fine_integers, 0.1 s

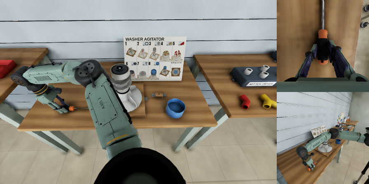R 609 456 24, -2 -26 -97, -100 -7 4, 32. Base. Head 2 49. Camera 234 2 606, 66 2 -75, 3 -100 0
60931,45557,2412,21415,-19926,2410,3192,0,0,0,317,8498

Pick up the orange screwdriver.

60930,45556,2422,21423,-19925,2415,1989,8,22,0,324,8498
